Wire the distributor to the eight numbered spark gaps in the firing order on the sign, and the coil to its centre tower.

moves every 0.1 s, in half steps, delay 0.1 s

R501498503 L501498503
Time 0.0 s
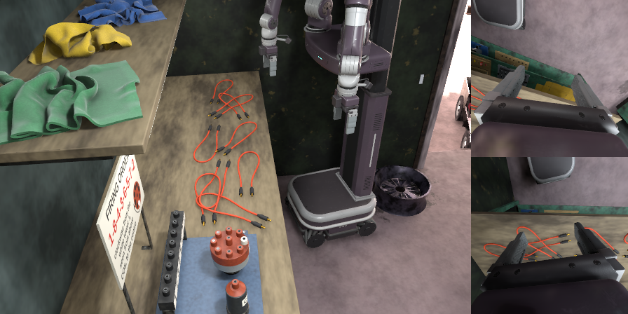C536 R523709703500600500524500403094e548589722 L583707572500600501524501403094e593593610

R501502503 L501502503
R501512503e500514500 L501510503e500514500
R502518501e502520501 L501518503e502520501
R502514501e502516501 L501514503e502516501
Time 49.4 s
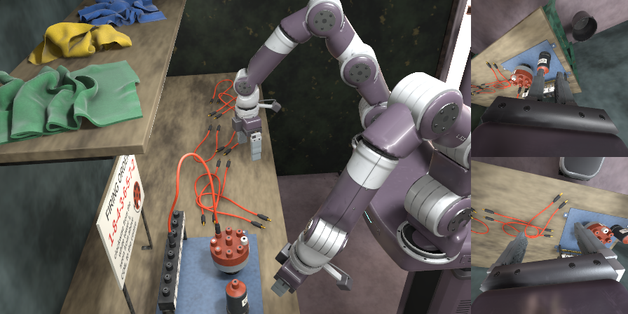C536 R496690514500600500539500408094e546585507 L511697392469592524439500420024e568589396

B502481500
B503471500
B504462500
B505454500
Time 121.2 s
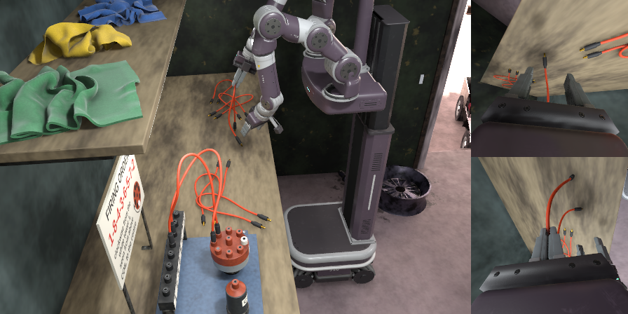C536 R483691632452588497588547496006e550590661 L498726600467582546421503439048e516609573

L490534529504502478500
L491538531501504476500
L491540531496504476500
L490540529494504477500
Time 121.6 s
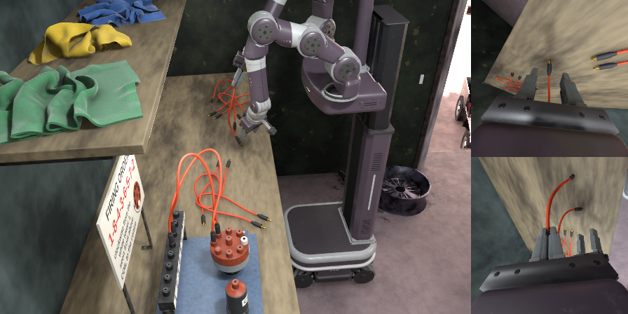C536 R483691632452588497588547496006e550590661 L495734606482586548421517441046e511614578

R504500502 L490540529490504479500
L488540530487502485500
L485540530486502488489
L484536528487502491500
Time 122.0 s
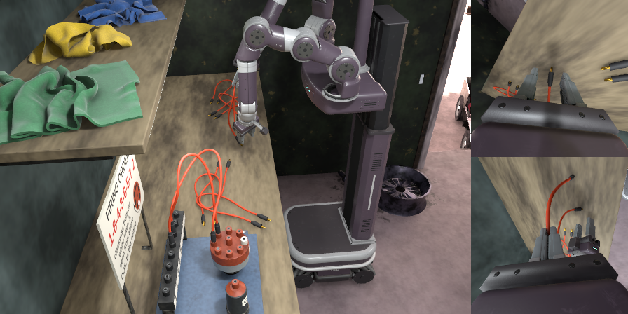C536 R483691632452588497588547496006e550590661 L492743612496591541422523441046e507621587

L486530524489500495500
L484524523492500498500
L483520525
L482518527498500499500
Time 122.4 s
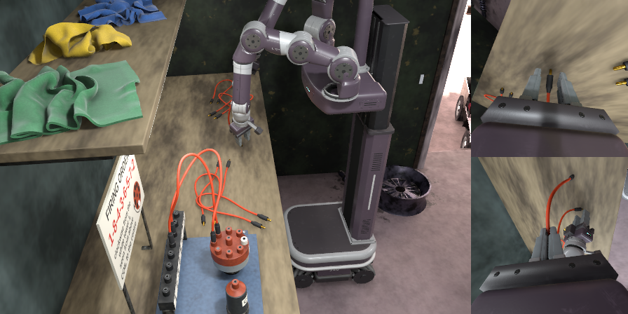C536 R483691632452588497588547496006e550590661 L489750618500594534423522440035e505627595

R502498501 L484516523
L490510515
hold
L500498500
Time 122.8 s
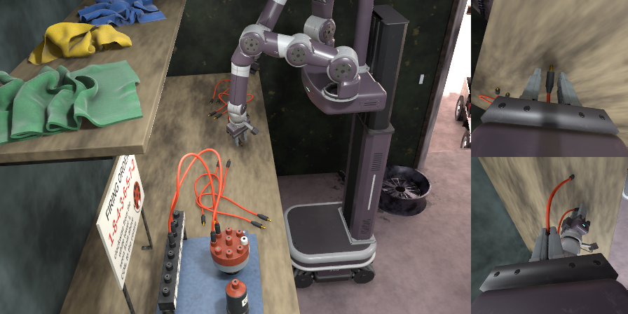C536 R483691632453588497588547496006e550590662 L486753622501594534423522440035e504632599

hold
L501498498499500502466
hold
L502498501
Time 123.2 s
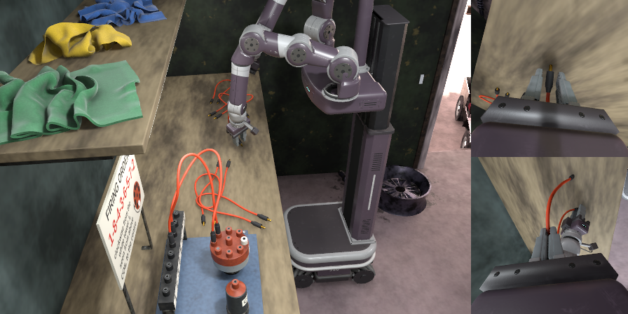C536 R483691632453588497588547496006e550590662 L486753622500594534423521440016e504632599

hold
hold
hold
L497482496501502503500
L488462492501504507500
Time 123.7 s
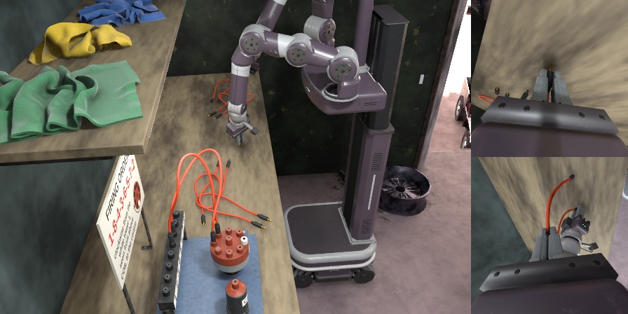C536 R483691632453588497588547496006e550590662 L486753622500594534423521440014e504632599

L480440486498508513500
L476422481498512517500
L472410480497512519500
R503498499500500500534 L470406479497512521500
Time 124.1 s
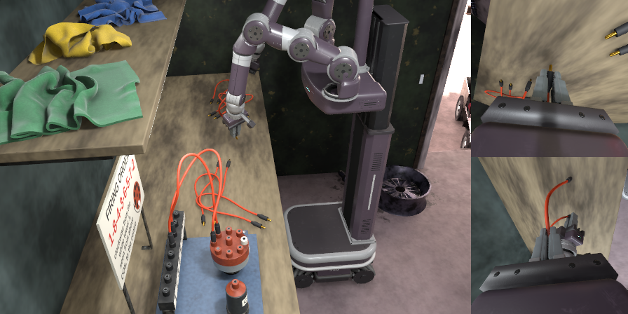C536 R483691632453588496588547496006e550590662 L481739618492594533417513446014e507621596

L469404480495514520500
R504498502 L468402484494514522500
R515488510 L468402489492514521500
R529478519 L468402498492514521500
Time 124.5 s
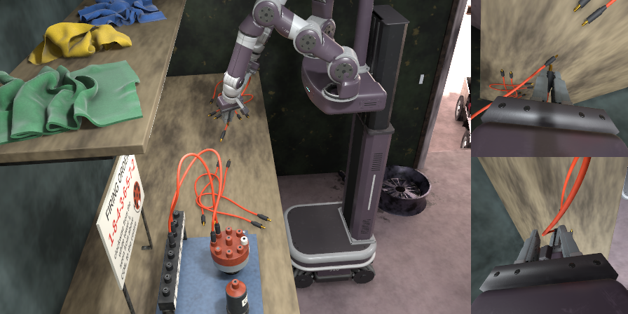C536 R484691632453588497588547496040e550590662 L473719614481593531411497454014e516605593

R547468532e541468529 L469404509491514522500e529470501
R553470546497500501500e545462536 L471406523491514522500e549454509
R536504562491500500500e525482535 L472408540493514523500
R516546572486502497500e502512528 L474414552495514524500
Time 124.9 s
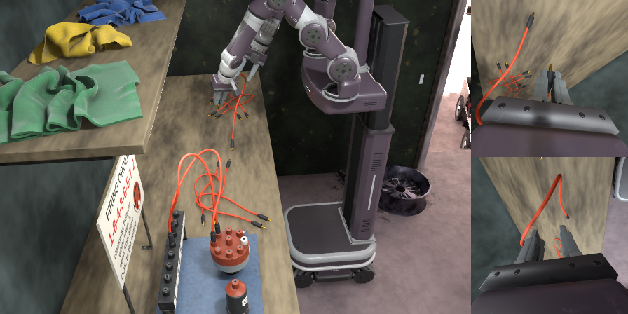C536 R493686640452587495588548496040e558584668 L466699617469591528409480464014e526594593

R502570572481504493500 L473422560496514522500
R499578566478504487500 L475432559497512521500
R495574560475506483500e439538524 L483446548499508515500
R492572556473506482500e416534530 L489462535501506512500
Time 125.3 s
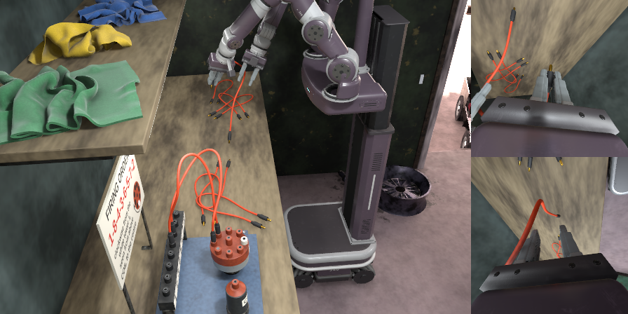C536 R493701654458589482591540487040e556590673 L461684629457586528411464474014e535588598

R490566551473508482500e403534539 L494478517e504496506
R493560546473510482500
R493552541471510481500
R495548538471510481540 L504498500
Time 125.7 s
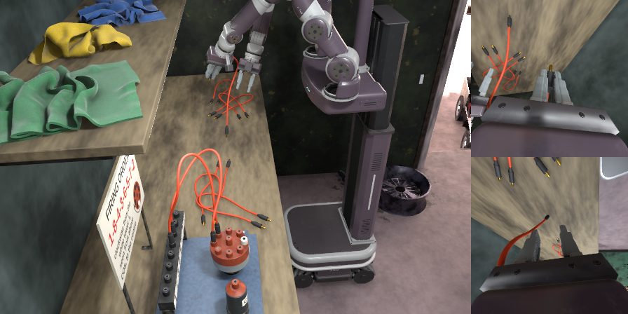C536 R491714665469589465594523475040e536597681 L459680632455584529411461475014e537587599

R497544534473510482500
R497538530476510486500
R498528521481508488500
R498518513487506491500
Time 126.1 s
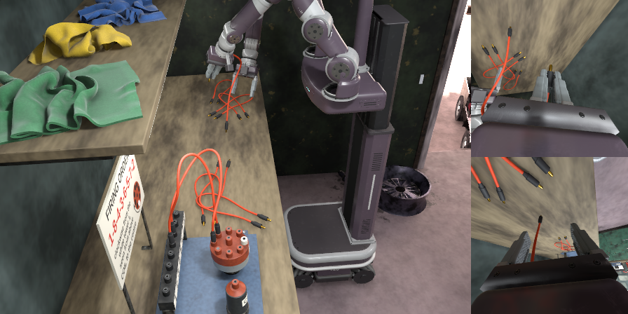C536 R490724672478584450594504465080e523607694 L459680632455584529411461475014e537587599

R500508504
R502502501498502499500
hold
hold
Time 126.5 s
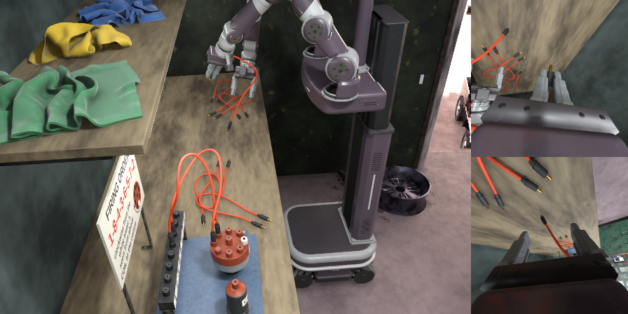C536 R489725673479582446593500463080e520611698 L459680632455584529411461475014e537587599

hold
hold
hold
R503498495 L502498496
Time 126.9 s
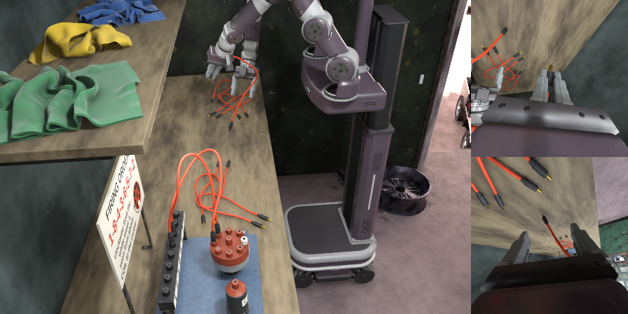C536 R489725673479582447593500463080e520611698 L459680632455584529411461475014e537587599

L503498495
hold
hold
L503498499
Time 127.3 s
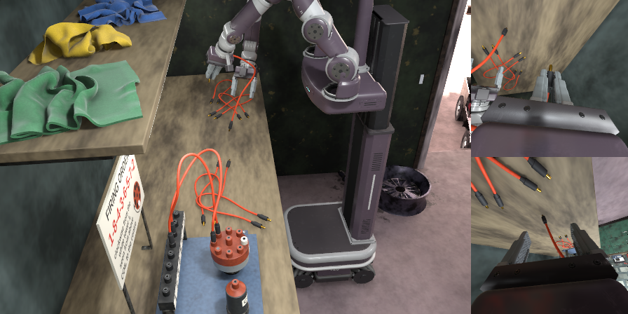C536 R490725673479582447593500463080e520611698 L459680632455584529411461475014e537587599

hold
hold
hold
hold
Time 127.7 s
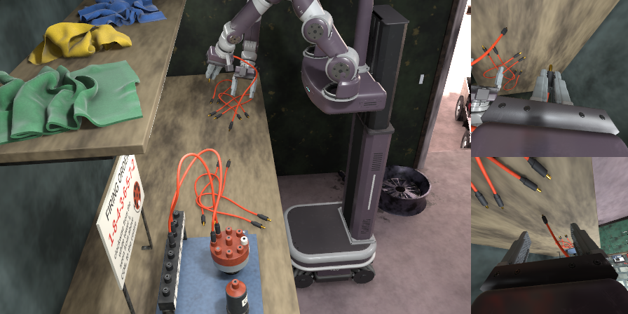C536 R490725673479582447593500463080e520611698 L459680632455584529411461475014e537587599

hold
hold
hold
hold
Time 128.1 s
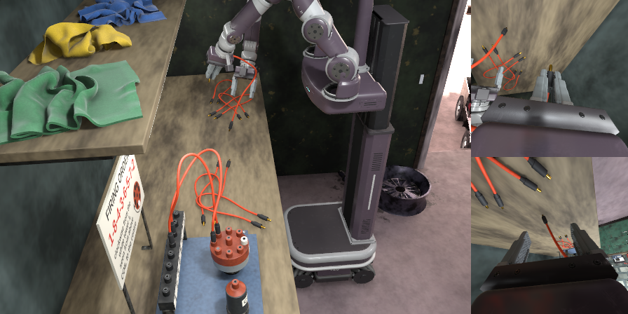C536 R490725673479582447593500463080e520611698 L459680632455584529411461475014e537587599

hold
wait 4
R495506493500494504465
R489518486497488510500
R481532480497482514500
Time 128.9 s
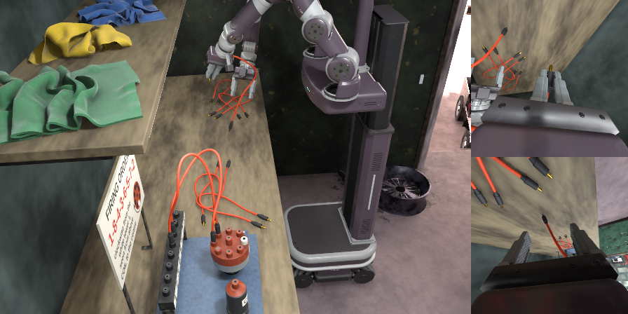C536 R489727672479581446594502466063e519612698 L459680632455584529411461475014e537587599

R473542473497478521500
R471550468497474525500
R469552467497474525500
R469550467497476525500
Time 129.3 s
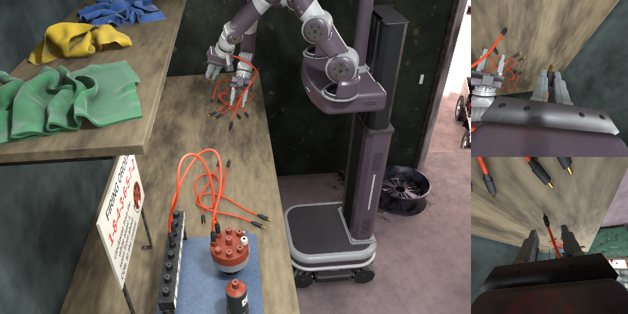C536 R483736666477576439597515482045e514623697 L459680632455584529411461475014e537587599

R472546466497480525489
R479538470498486521500
R485530472499490515500
R489524472500494509500
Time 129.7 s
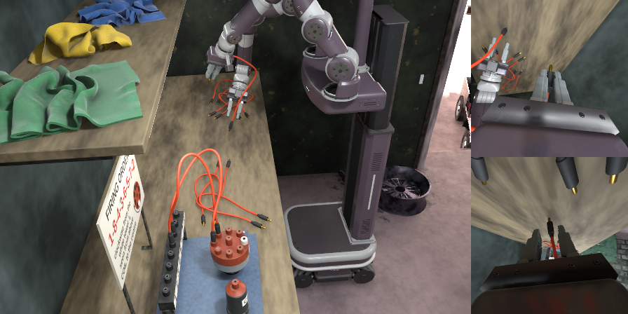C536 R477746659475571434595530495034e509637694 L459680632455584529411461475014e537587599

R493522470499496506500
R498520468
R499516470
R500508482
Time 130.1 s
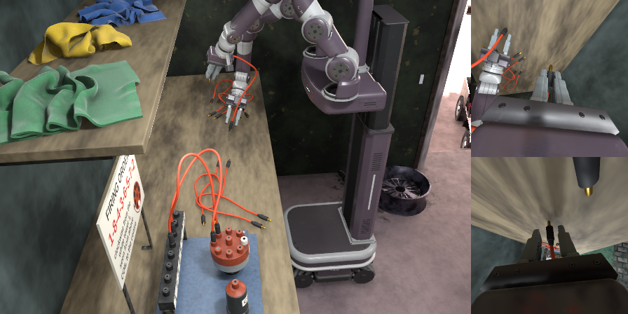C536 R476751653474570433594533498034e507643690 L459680632455584529411461475014e537587599

hold
hold
R503498499500500500466
hold
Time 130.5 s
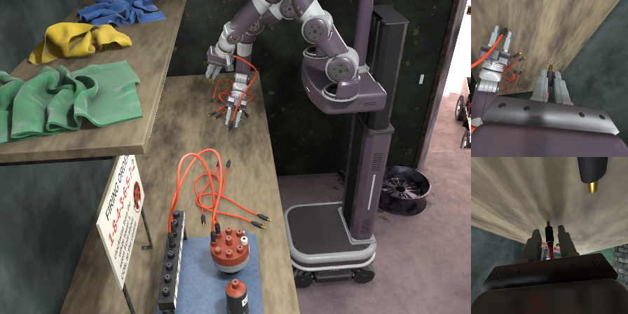C536 R475752652474570433594533497033e507644688 L459680632455584529411461475014e537587599

hold
hold
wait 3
R503478499 L512502493502498496500
R504456500 L523506485506494492500
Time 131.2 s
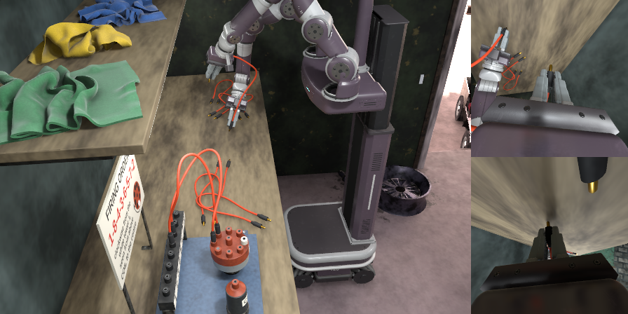C536 R475752652474570433594533497014e507644688 L459680632455584529411461475014e537587599

R511432501501506498500 L536510473509490487500
R518416500501512494500 L544512466512488481500
R524410501502520487500 L550514462516486481500
R529416501503528486500 L553518461518482482500
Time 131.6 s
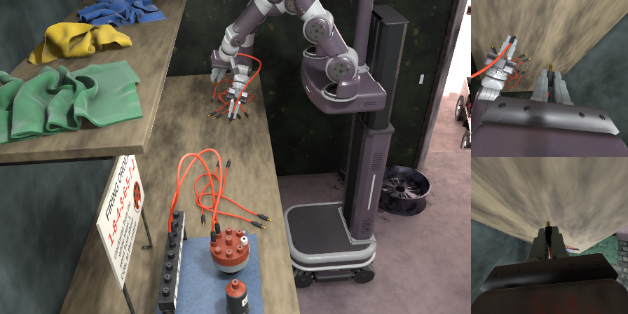C536 R477739652472571435595531493014e511631688 L465682627461586531410471467014e538585596

R530424502501532485500 L553518461517480484500
R531430504499532484500 L553516461516480486500
R531434504499534484500 L550516462516478490500
R530436503499534484500 L548518461515476492500
